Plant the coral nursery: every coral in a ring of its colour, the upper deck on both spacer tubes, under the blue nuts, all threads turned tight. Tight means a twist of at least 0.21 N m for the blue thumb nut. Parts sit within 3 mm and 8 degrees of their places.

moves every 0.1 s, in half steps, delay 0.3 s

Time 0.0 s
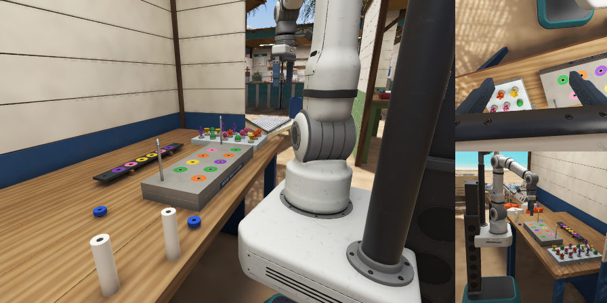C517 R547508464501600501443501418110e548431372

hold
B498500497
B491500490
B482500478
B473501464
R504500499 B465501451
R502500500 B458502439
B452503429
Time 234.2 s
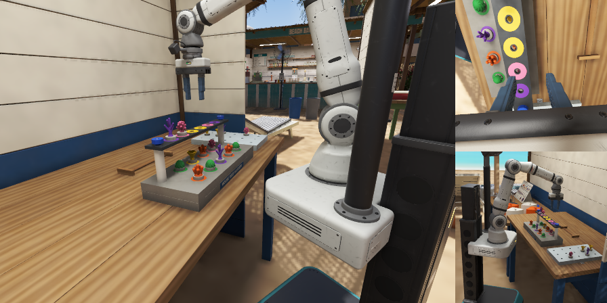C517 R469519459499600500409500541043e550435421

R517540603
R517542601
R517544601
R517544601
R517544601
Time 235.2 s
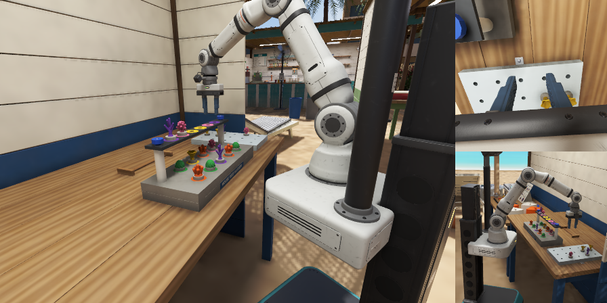C517 R479541513500600500409500541043e538447449

R515540592502500500500
R514532573
R508522551
R504510526
hold
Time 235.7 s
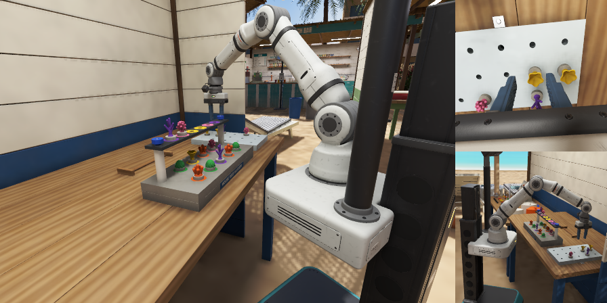C517 R483551537500600500409500540043e534459466

hold
hold
R500512500
R500528498
R500550498
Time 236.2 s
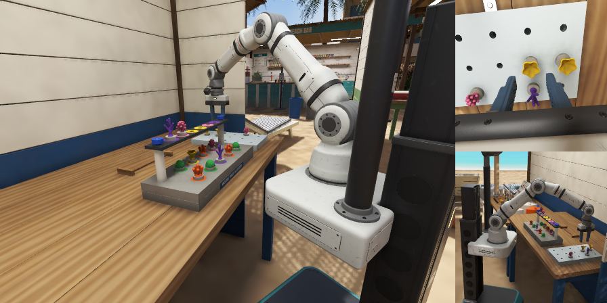C517 R484553540500600501409500540043e534461468

R500560498
R500560498
R500552498
R500538500
R500526500
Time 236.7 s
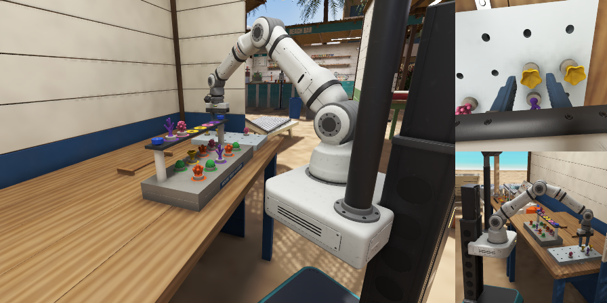C517 R484564540500600501409500540043e532464470

R500514500
hold
hold
R502498500500500500485
hold
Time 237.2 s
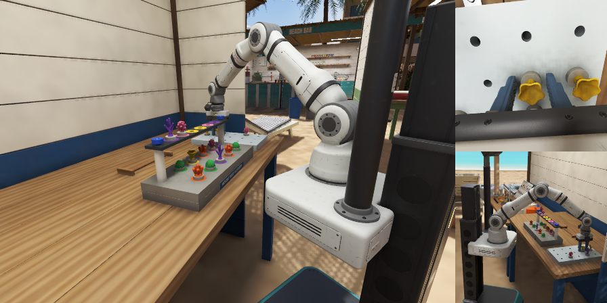C517 R484571540500600501409500540043e531468472

hold
hold
hold
hold
hold
hold
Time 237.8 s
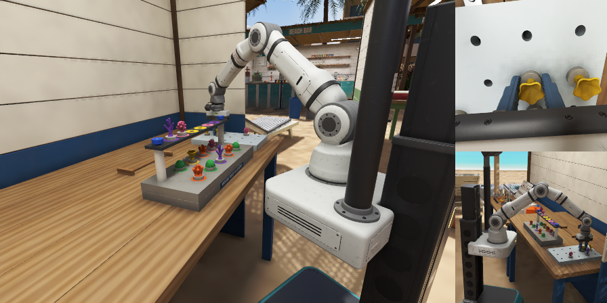C517 R484571540500600501409500540031e531468472

R500480500
R499458498
R497432487
R496418472
R493414449
R489420425
R487430409
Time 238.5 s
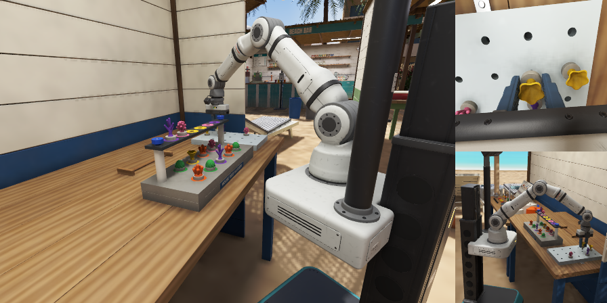C517 R484559537500600501409499541031e533462468

R486440400
R485450396
R484458394
R484462392
R485466390
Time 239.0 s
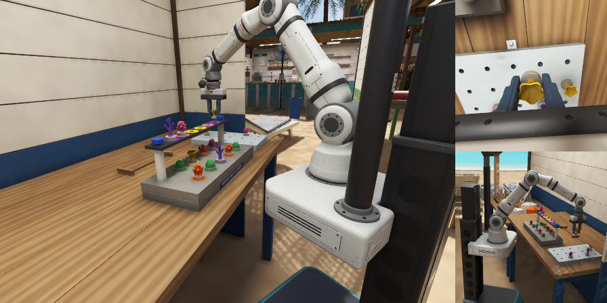C517 R480542514500600501409499540031e538447450

R485470390
R485472390
R485474390
R483476387
R483478387
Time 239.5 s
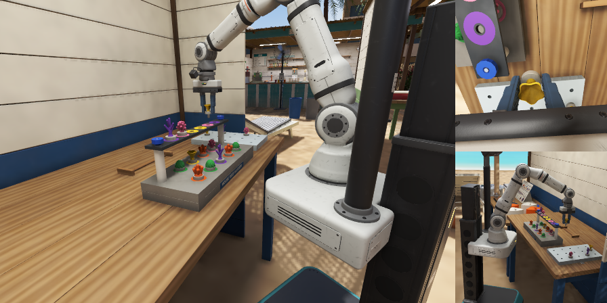C517 R476534488500600502409499540031e543440436

R483480387
R483480387
R483482387
R485484390
R485486396
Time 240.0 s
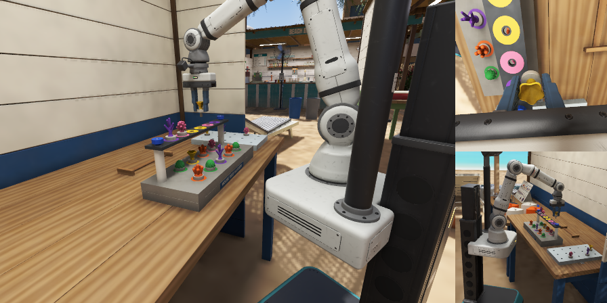C517 R471527456499600501409499541031e550435420

R487488415
R491492440
R495496470
hold
hold
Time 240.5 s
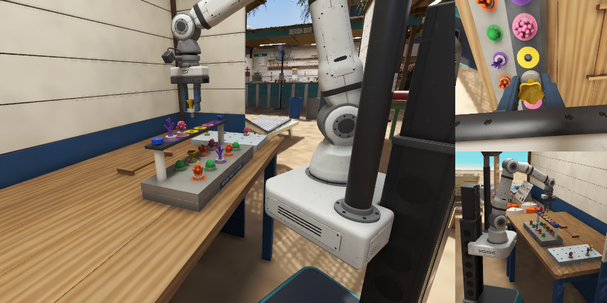C517 R467524432499600501409499540031e553434414

hold
hold
R500516500
R500532498
R500546498
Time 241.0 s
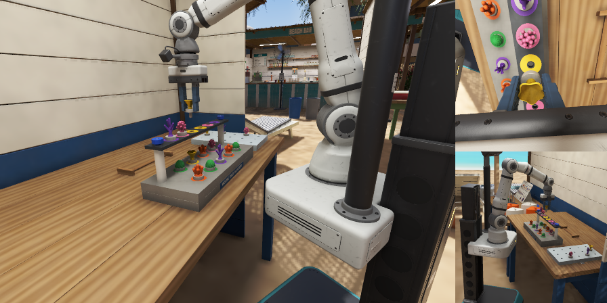C517 R467524431499600501409499541031e553434414

R500548500
R500544500
R500534500
R500528500
R500524500
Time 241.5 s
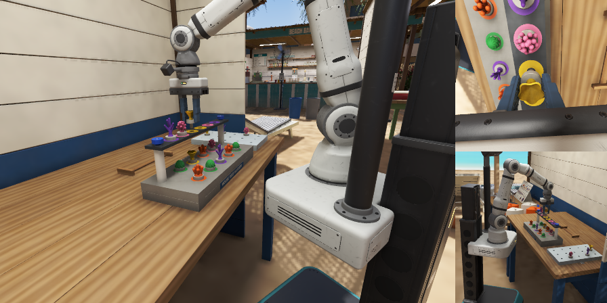C517 R467534430499600501409499540031e550434414

R500516500
hold
hold
R500502500500500500512
hold
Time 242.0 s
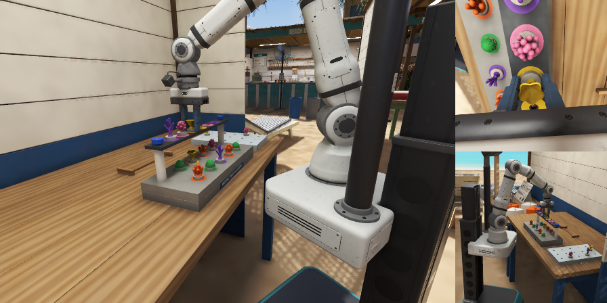C517 R467540430499600501409499540031e547435415

hold
hold
hold
hold
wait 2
R500478500
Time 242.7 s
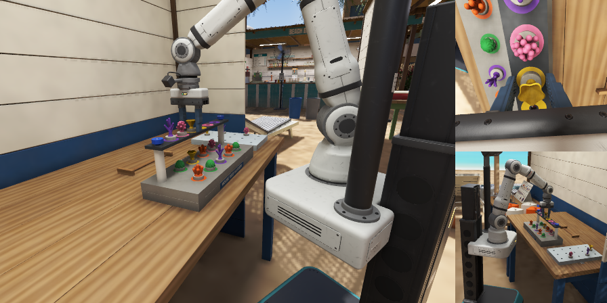C517 R467540430499600501409499540043e547435415

R500454500
R502426509
R501408521
R500410545
R500428572
R500458595
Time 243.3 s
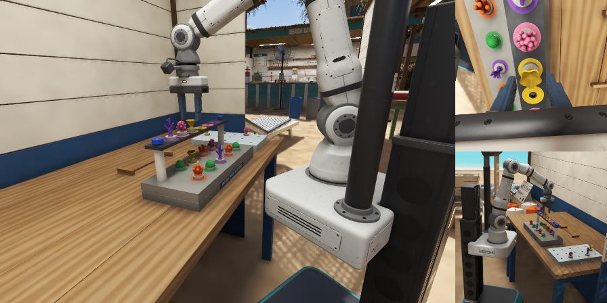C517 R467526432499600501409499540043e552434414

R499482609
R500504613
R500518613
R501528611
R501534609
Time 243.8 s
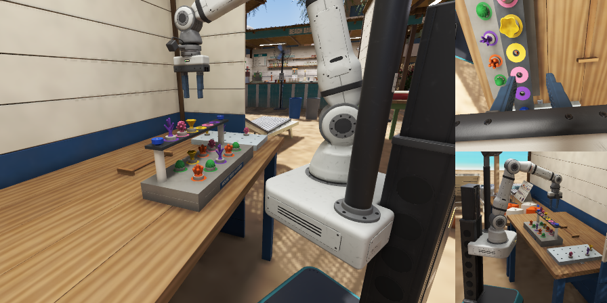C517 R467516456499600500409499541043e550435420

R501540609
R500542607
R500544605
R500546605
R500546605
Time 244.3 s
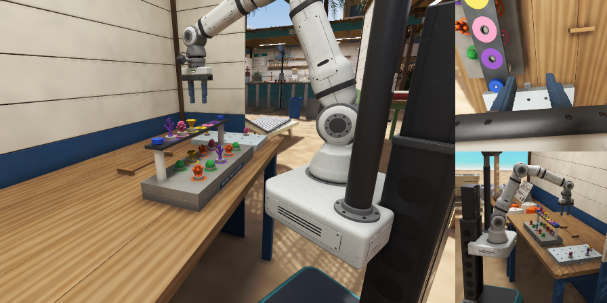C517 R468525485500600500409499541043e541440433

R500546605
R500546603
R500548603
R500548603
R500548603
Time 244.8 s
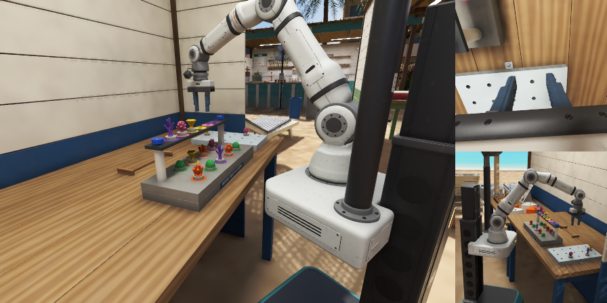C517 R468536510500600500409500540043e534448447

R501546601
R500544597
R500534578
R500524553
R500510527
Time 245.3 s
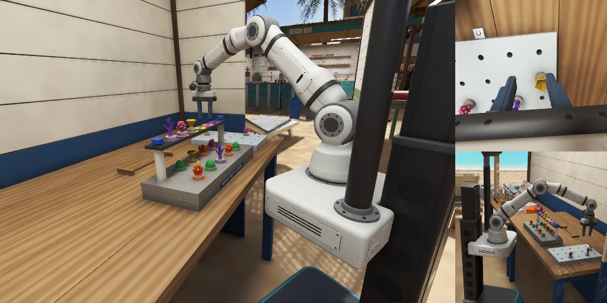C517 R469550539500600500409500541043e526468469

hold
hold
hold
hold
R500512500
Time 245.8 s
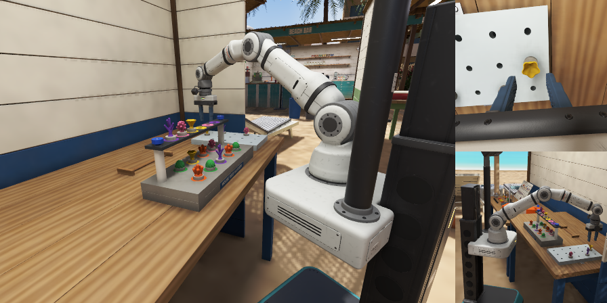C517 R469553547500600501409500541043e524474474

R500528498
R500550498
R500560500
R500560500
R500552500
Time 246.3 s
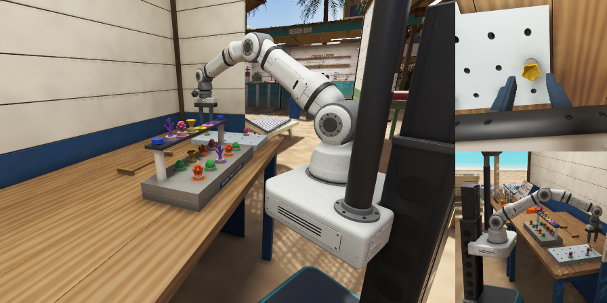C517 R469558547500600501409499541043e524476475

R500538498
R500528498
R500514500
hold
hold
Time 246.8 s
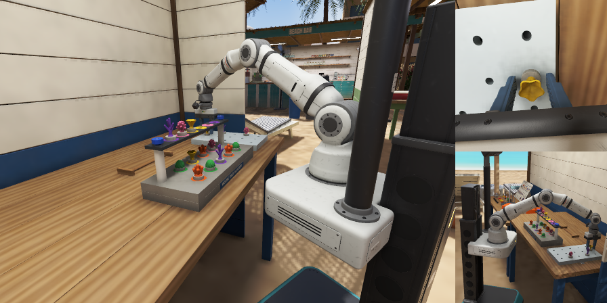C517 R469571546500600501409500540043e522480477

R500498500500500500485
hold
hold
hold
hold
hold
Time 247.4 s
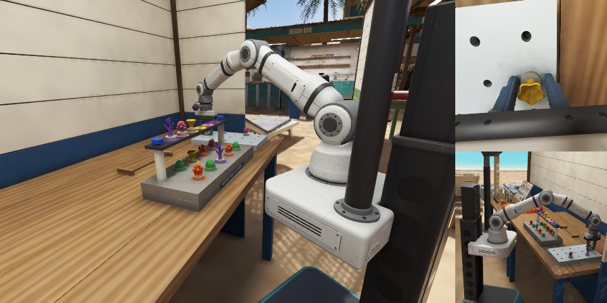C517 R469571547500600501409500540032e522480477

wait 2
R500482500
R500462498
R501438488
R502424474
R502420449
R505426427
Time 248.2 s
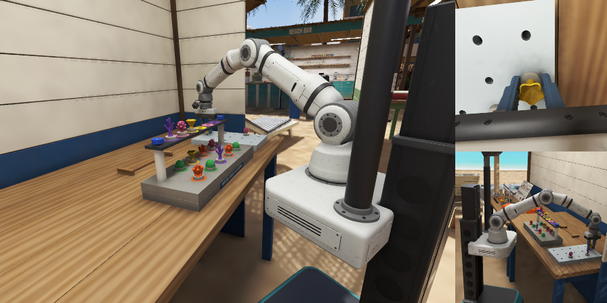C517 R469566546500600501409499541031e523477475

R504434413
R504444406
R505452400
R505458399
R506460397
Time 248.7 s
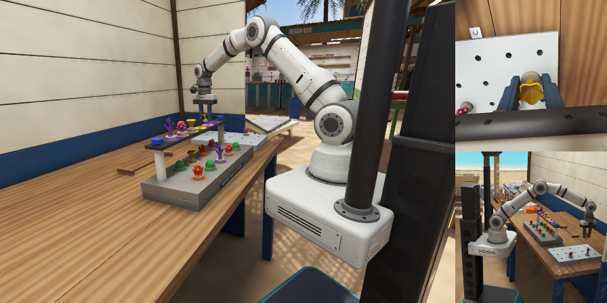C517 R469548530500600501409499541031e529459461

R506464397
R506468395
R504470394
R504472394
R504472394
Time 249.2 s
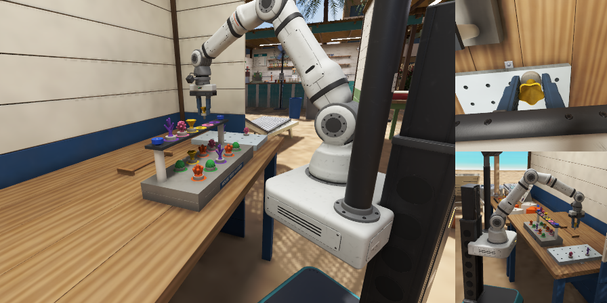C517 R470537503500600501409499541031e537445442

R507474393
R507474393
R505476392
R504478394
R504480396
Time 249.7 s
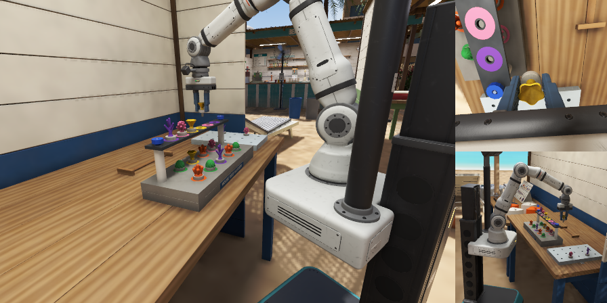C517 R471531478499600501409499540031e544438430

R504482402
R504486421
R503490445
R500494473
R500498492
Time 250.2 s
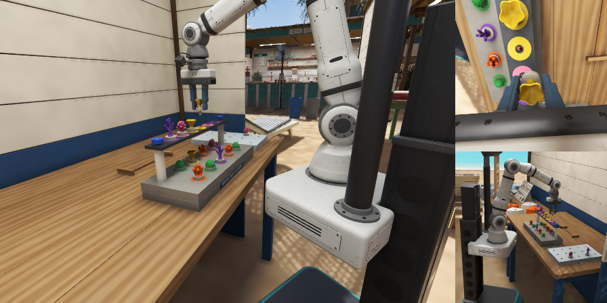C517 R472525448499600501409499540031e555433417

hold
hold
R500514500
R500532500
R500546500
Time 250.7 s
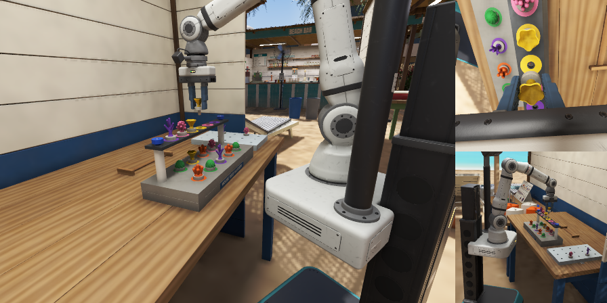C517 R472524443499600501409499540031e556433416

R500548500
R500544500
R500536500
R500528500
R500524498
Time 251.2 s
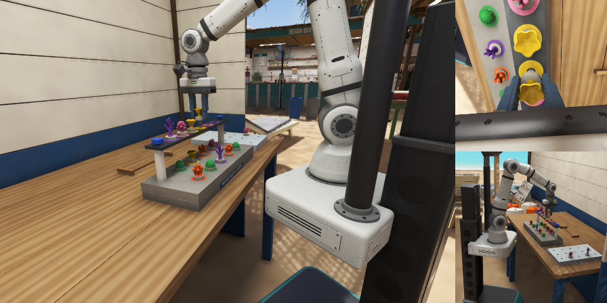C517 R472534443500600501409499540031e553434417

R500516498
R500506500
hold
hold
R502500500500500500512
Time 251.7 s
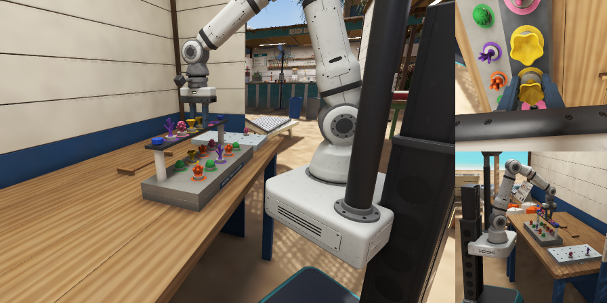C517 R472540443499600501409499540031e549435418

hold
hold
R500500500
hold
hold
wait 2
